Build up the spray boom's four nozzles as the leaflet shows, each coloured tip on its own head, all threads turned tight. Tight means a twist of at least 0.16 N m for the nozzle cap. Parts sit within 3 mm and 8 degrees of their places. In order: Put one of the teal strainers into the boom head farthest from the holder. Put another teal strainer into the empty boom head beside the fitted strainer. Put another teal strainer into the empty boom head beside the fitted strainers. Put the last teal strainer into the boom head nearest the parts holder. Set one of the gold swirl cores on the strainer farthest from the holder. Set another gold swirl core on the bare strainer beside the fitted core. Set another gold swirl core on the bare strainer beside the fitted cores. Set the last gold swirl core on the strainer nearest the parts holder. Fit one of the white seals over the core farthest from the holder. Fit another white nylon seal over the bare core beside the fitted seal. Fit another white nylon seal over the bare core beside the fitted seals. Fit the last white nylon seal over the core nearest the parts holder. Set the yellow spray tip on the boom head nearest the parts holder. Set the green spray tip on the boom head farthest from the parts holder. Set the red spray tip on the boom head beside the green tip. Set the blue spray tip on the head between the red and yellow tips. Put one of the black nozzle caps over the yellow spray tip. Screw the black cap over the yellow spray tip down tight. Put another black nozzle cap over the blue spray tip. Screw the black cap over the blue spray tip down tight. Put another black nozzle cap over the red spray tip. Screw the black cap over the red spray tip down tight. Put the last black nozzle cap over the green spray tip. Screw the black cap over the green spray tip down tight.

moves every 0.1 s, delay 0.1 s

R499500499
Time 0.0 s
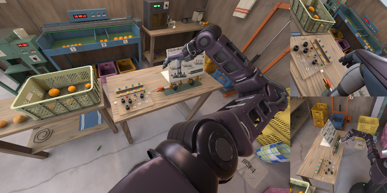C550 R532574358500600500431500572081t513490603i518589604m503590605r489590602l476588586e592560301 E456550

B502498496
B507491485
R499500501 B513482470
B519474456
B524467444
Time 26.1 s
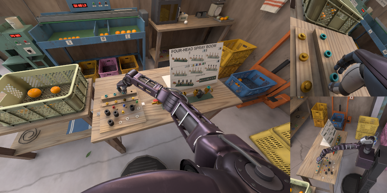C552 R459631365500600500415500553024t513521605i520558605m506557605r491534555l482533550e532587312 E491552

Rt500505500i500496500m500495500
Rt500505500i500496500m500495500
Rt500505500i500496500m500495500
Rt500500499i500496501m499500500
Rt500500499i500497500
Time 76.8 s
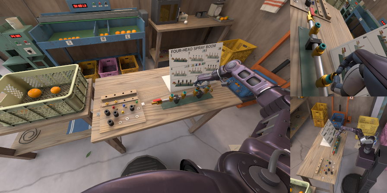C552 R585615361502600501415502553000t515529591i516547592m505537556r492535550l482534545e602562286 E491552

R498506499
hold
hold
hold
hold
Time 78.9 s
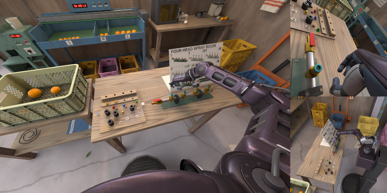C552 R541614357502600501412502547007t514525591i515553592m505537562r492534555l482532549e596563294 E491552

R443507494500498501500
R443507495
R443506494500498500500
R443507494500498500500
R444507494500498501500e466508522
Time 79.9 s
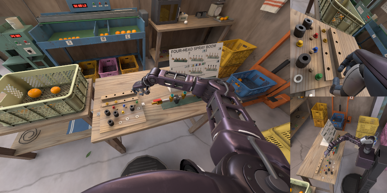C552 R485622352501600500409501541007t514525591i515553592m505537562r492534555l482533550e565571314 E491552

R443508494501498501500
R445507494
R449508495500499500500
R457509495500498500500e460503500
R470510496e472503498
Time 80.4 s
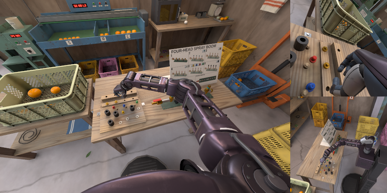C552 R456626349501600499408501539007t514525591i515553592m505537562r492534555l482533550e540576318 E491552

R483509498e484504497
R493506499501500501500e494503498
hold
hold
hold
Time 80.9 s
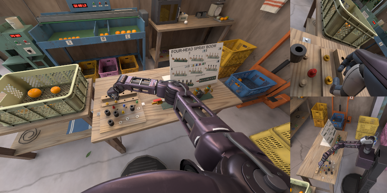C552 R447630348500600500407500537007t514525591i515553592m505537562r492534555l482533550e531577317 E491552

hold
hold
R501499498
hold
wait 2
R500504499
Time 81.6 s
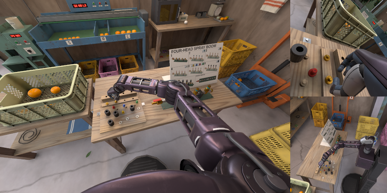C552 R448630348500600500407500537007t514525591i515553592m505537562r492534555l482533550e532577317 E491552

R500508499
R500511498
R500512498
R500511498
R500509499
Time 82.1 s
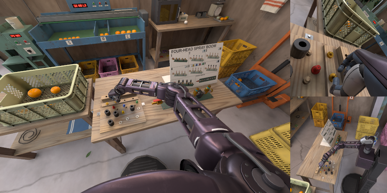C552 R448635348500600500407500537007t514525591i515553592m505537562r492534555l482533550e531580316 E491552

R499506499
R499504499t500505500i501494500
hold
R500500499500499500500i501494500
Rt500498500
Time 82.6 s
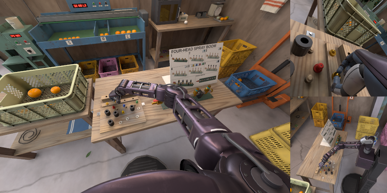C552 R448637348500600500407500537001t514529591i516548592m505537562r492534555l482533550e531581315 E491552

Rt500501498i500498498
Rt501504497i501496497m500500498r500500498l501500498
Rt501507496i501495496m500500497
Rt501506497r500500497
Rt501506498i501493497m500500497l500500498
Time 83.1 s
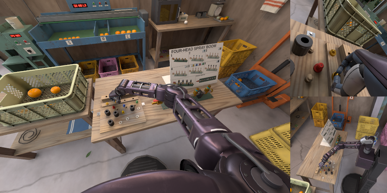C552 R448637348500600500407500536000t515529590i516547591m505537560r492534553l483533548e531581315 E491552

Rr500500498
R500496499m500500497r500500498l500500498
R500492499r499500498l500501498
R499485499
R501480499m500500498r500500498l500501498
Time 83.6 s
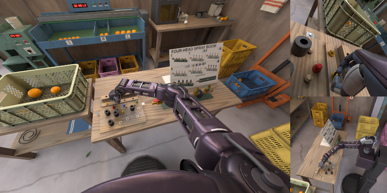C552 R448635348500600500407500536000t515529590i516547592m505537556r492534550l482534545e531580316 E491552

R508476499
R518475500
R533479501m500501498r500501499l500501499
R545484502
R552488502e550490497
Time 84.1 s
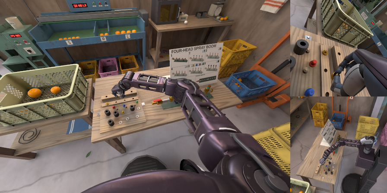C552 R459624349500600500407500537000t515529590i516547592m505537554r492534548l482535543e540575318 E491552

R553490502
R552491501i501493495r500501499
R552491502
R552492502
R553491502
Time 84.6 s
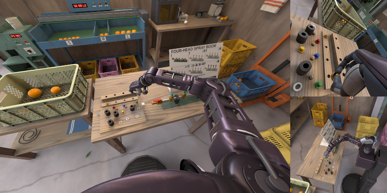C552 R486619350500600500407499537001t515529591i517546592m505538553r492535547l482535543e565571314 E491552

R552491502
R553491502t500505497i500495497r499501500e536488480
R553492502t500505498
R552492502t500503499i500498499
R552492502500501499500m500500502r500499501l500499501
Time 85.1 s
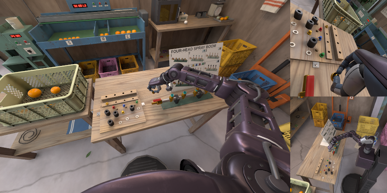C552 R514614352499600500407499536001t515529591i516546591m505538553r491536547l482535543e585566304 E491552

R553492502m500499502r500499502l501499502
R552493502m500499502
R552494503
R553496503
R552498502
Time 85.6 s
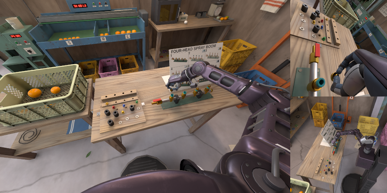C552 R545611354500600500407500537000t515529591i516546591m505537555r491535549l482534545e599562290 E491552

R547499502
R538502501
R526506501e504497494
R514508500
R505505500
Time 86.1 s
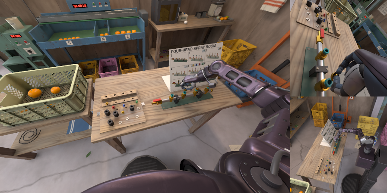C552 R562613355500600500407500537000t515529591i516546591m505537555r491535549l482534545e602561286 E491552

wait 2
R499499499
hold
R499501500500500498500
R498502500500500497500
R498504500500500497500
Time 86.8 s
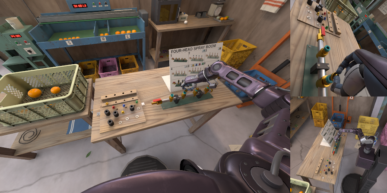C552 R563614355501600500407501537000t515529591i516546591m505537555r491535549l482534545e602561286 E491552

R498505500
R499506499
R499506499
hold
hold
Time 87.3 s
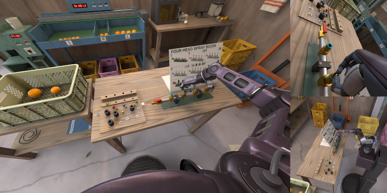C552 R563617355504600500407503537000t515529591i516546591m505537555r491535549l482534545e602562286 E491552

hold
hold
Rt501502498i500498499m500500501
R499500500500499500500t500501500i500499500
Rt500499500i500501500m500500499
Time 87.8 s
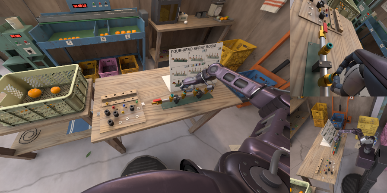C552 R563617355504600500407503537000t515529591i516547592m505537556r491535549l482534545e602562286 E491552

R498498499500499500500t500497500i500503500m500500499
R498493499t500495500i500505500
R496487499t500497500i500505500m500500502r500500501l500500501
R485485498t500499500i499503500m500500505r500498503l500500502
R472487497t500501500i499502500m500500505l500500503
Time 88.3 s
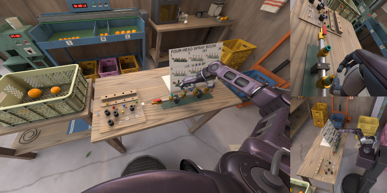C552 R562614355504600500407503536007t515525591i516552591m505537556r491535550l482534545e602561286 E491552

R458494496m500500504r500499503
R450500496500500501500m500500503
R446504496r500500502l500500501e487503517
R445506495r500500502
R446507494
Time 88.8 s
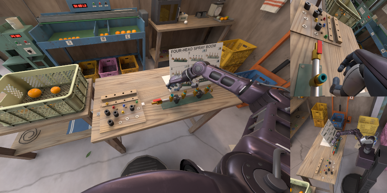C552 R539612353503600500407503536006t515526591i515553592m505536562r491533554l482534548e598562292 E491552

R446507494l500500501
R446507495500501501500
R446507495l500499501
R445507495
R445506495l501499500
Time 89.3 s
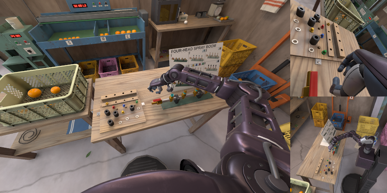C552 R510616351502600500407502537006t515526591i515553592m505537562r491533555l481534550e586566303 E491552

R446506495l501500500e465505521
R446506495
R447506495500500501500
R446507494
R446507494
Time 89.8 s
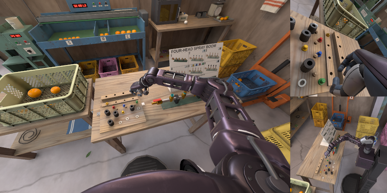C552 R480620348502600499407502537006t515526591i515553592m505537562r491533555l482533550e562572315 E491552

R446507494501500501500
R446506495
R446506495
R445507494e449503501
R446507494e449501498
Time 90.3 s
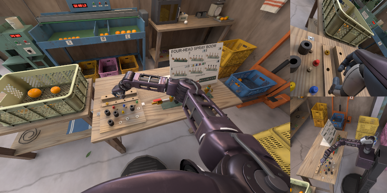C552 R451624346501600499407501537006t515526591i515553592m505537562r491533555l482533550e536575318 E491552

R452507495501501501500
R460509496
R474510497
R486509498
R494505499
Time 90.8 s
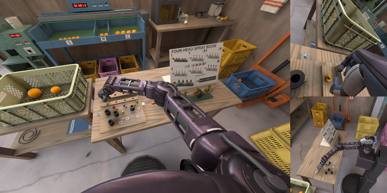C552 R435629344500600500407501537006t515526591i515553592m505537562r491533555l482533550e520577315 E491552

hold
hold
hold
R500503500
R500507500
R500511500
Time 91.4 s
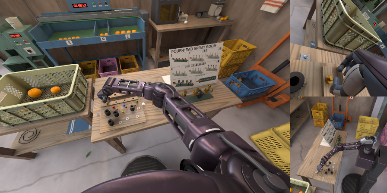C552 R433630344500600500407500537006t515526591i515553592m505537562r491533555l482533550e518577314 E491552

R500513499
R500512499
R499509499
R499506499
R500503499t500505500i501495500
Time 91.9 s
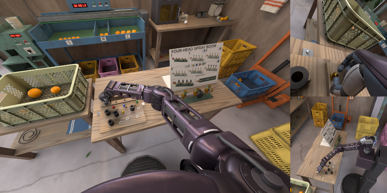C552 R433636344500600500407500537006t515526591i515553592m505537562r491533555l482533550e516580313 E491552

R500501499
R500500499500499500500i500495500
Rt500498500i500495500
Rt500500499i500498499
Rt501503497i501497497m500500498r500501498l500500499
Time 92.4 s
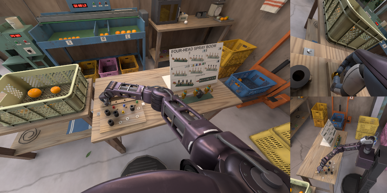C552 R433637344500600500407500537002t515528591i515547592m506537562r491533555l482533550e516581312 E491552

Rt501507496i501496497m500500497r500500497l500500498
hold
Rt500506498i501495498m500500497r500500498l501500498
Ri501494498r500500498l501501498
R500496499m500500497r500500498
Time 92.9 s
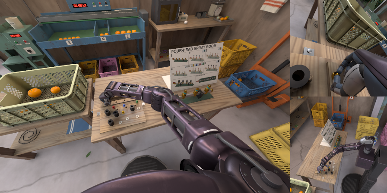C552 R433637344500600500407500537000t515529590i516547591m506537558r492534552l482533547e516581312 E491552

R500491499t501507497i501494497r500500498l500500498
R500484500
R501478499i501493496m500500498r500500498l500500498
R505472499
R513471500e518483511
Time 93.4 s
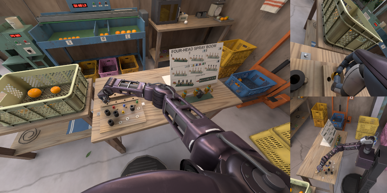C552 R434629344500600500407500537000t515530590i516547592m506537555r492534549l482534544e518578314 E491552

R529476500t501507497m500501498r500501499l500501499
R544483501
R553488501
R556491501
R556493500r500501499
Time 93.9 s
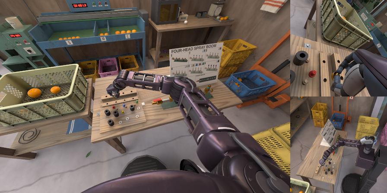C552 R456619345500600501407500537000t515530590i516547592m506538553r492534548l482535543e542573319 E491552

R556494501e554494493
R556494501e552492490
R556494501e549492487
R557494501e549492483
R557494501e546490481
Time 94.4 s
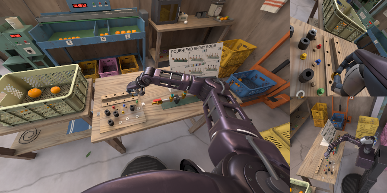C552 R483616346500600500407500537000t515530590i516547592m506538553r492535547l482535543e564570315 E491552

R556493501
R555493501
R555493502
R556493502
R556493501
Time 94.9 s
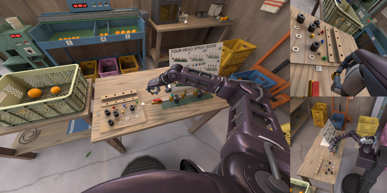C552 R513613348500600500407500537000t515530590i516547592m506538553r492535547l482535543e586566303 E491552

R554494501
R550497501
R543499501500501500500
R529504501
R516507501
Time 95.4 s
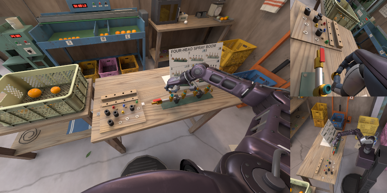C552 R539612349499600500407499537000t515530590i516547592m506538553r492535547l482535543e600562289 E491552

R506505500
R501502499500500499500
hold
hold
hold
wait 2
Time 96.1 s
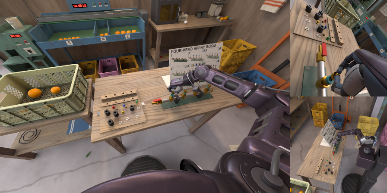C552 R541613349500600500407500537000t515530590i516547592m506538553r492535547l482535543e601562288 E491552

R498499500
hold
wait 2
R499502500501500501500
R500505500502500503500
R500507500
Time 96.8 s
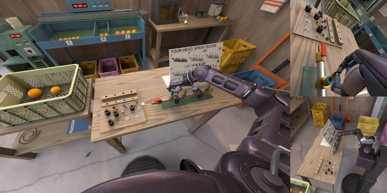C552 R541614349498600501407498537000t515530590i516547592m506538553r492535547l482535543e601563288 E491552

R500508499
R499507499
R499506499t501506498r499501500
R499504499
hold
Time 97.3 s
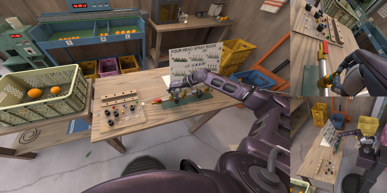C552 R541618349497600502407497537000t515529590i516547592m506538553r491536547l482535543e601564288 E491552

hold
hold
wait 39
Rt502506498
R500500500500499500500t501503499i501497498
Rt500499500i500501500
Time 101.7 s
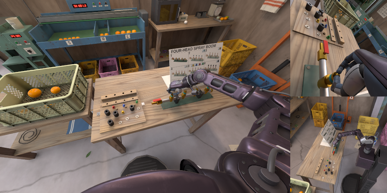C552 R541618349497600502407497537000t515529591i516547592m506538553r491536547l482535543e601564288 E491552

R499499499500499500500
R498492499t499497500i499503500
R497486498t499495500i499505500
R488484494500503500500t499491501i498511500m500499504r500500501l500500501e501491501
R477488489500505499500t500493501i499509500m500500505r500498505l500498505
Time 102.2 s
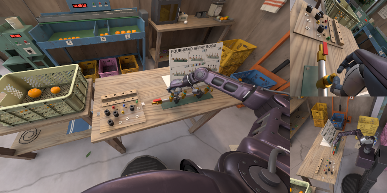C552 R541615349497600502407497536005t514526591i515550592m506538553r491536547l482535543e601563288 E491552

R465497483500506499500t500497500i499505500m500500506r500499504l500499503
R456507479499507500500m500500505
R451513477499508500500t500500499m500499504r501499503l501499502
R450514476499509500500l501499503
R449515475500509500500m500500502r500499503
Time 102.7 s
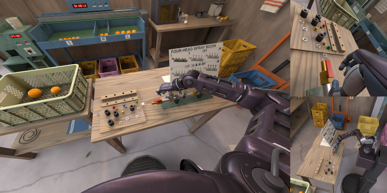C552 R523615341499600501411498546015t514520591i514559592m506537561r491534552l482533547e598564292 E491552

R449516475500509500500
R450515476500510500500l500500501
R451515477499510499500r500500501
R455515479499508500500
R462515482500507500500e466523512
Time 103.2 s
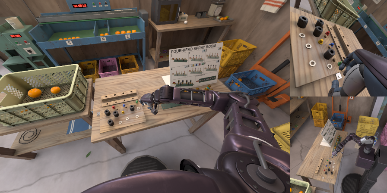C552 R497624328500600500420500561015t514520590i514559592m506537563r492533555l482533550e582577302 E491552

R475514487500505500500
R486512492500503499500
R494507497
hold
hold
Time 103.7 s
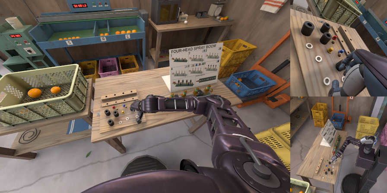C552 R486630322500600500425500567015t514520590i514559592m506537563r492533555l482533550e571585305 E491552

hold
hold
hold
R500500499
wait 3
R500506500
R501512499
R500517499
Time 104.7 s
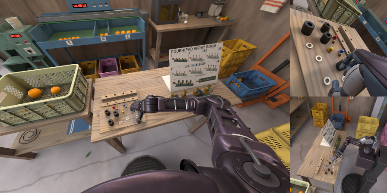C552 R486631322500600500425500566015t514520590i514559592m506537563r492533555l482533550e571586305 E491552

R500520500
R499519499
R499515499
R499510499
R500506500t501505500i501495500
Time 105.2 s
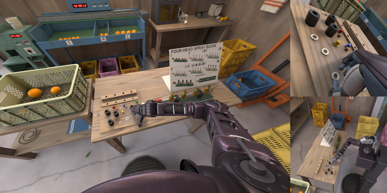C552 R486641322501600500425501566015t514520590i514559592m506537563r492533555l482533550e571591302 E491552

R499503500
R500502499500500500500t500504500i500495500
Rt500502500i500496500
Ri500496501
Rt500498500i500499500
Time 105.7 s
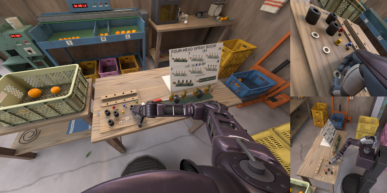C552 R486641322500600500425500566008t515525590i515553591m506537563r492533555l482533550e571591302 E491552

Rt500500499i500499499m500500498r500500498l500500498
Rm500500497l501500498
Rt500503499i500497500r500500497
R499500499m500500497l501500498
R499497499r500500498
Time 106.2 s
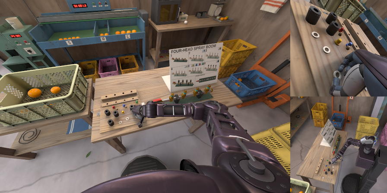C552 R486642322500600500425500566008t515524590i515553590m506537560r492533553l482533548e571591302 E491552

R499493499m500500498r500501498
R499485499
R500478500
R503471501t500503500i500497499m500500499r500501499l500501499
R508467503e510479507
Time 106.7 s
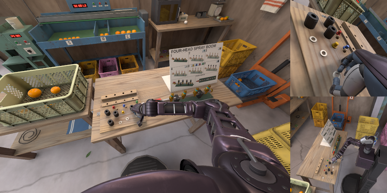C552 R486634322500600500425500566007t515525590i515552592m506537557r492534551l483533547e572587304 E491552

R521469508500501500500e522475501
R536474513500502500500e533472492
R546479516500502500500i501496498
R549482518500502500500
R549484518500502500500
